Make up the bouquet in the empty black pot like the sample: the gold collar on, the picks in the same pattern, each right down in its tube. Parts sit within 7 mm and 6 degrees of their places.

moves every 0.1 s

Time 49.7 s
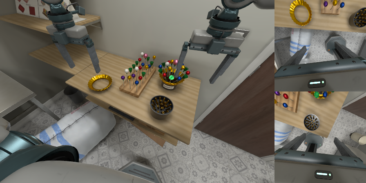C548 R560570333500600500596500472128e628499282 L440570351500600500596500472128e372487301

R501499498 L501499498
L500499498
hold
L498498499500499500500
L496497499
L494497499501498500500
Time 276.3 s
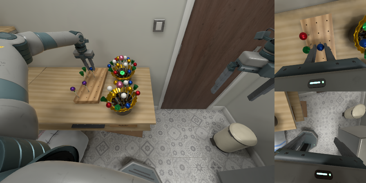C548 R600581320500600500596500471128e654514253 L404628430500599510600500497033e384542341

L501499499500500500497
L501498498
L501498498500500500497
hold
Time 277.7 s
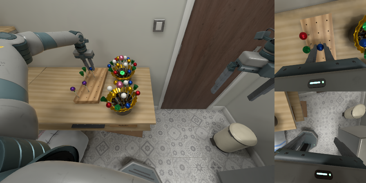C548 R600581320500600500596500471128e654514253 L404627430500599510600500497029e384542341

L502452495e498479495
L505446488500500498500e494475492
L512450474500500496500
L518459459500499494500
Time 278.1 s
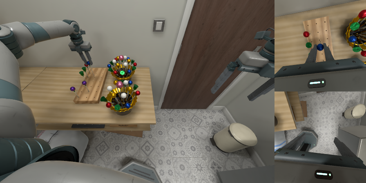C548 R600581320500600500596500471128e654514253 L406611427502599511600498497029e380534337

L523469447499500492500
L525475440499500490500
L526479438498500488500
L526482437499500487500e463508461
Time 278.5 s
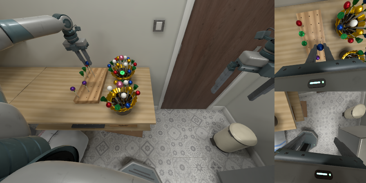C548 R600581320500600500596500471128e654514254 L413602409511599511599489497029e367532325

L527484436498500486500e466510461
L527486435498501485500e467515460
L527488435498501485500e470518461
L528490435498501485500
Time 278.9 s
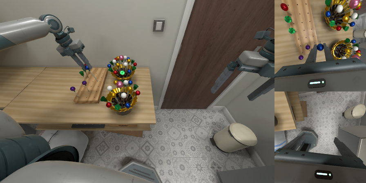C548 R600581320500600500596500471128e654514254 L422597388527596510596473497029e355537312

L529492436498500486500
L530496436498500486500
L532501439499500487500
L534508443499500488500
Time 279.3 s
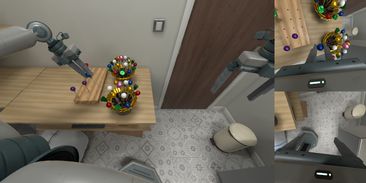C548 R600581320500600500596500471128e654514254 L430596370539591509592461498029e347545299

L532520458499501491500
L528531475498501493500
L523535490
L518530497
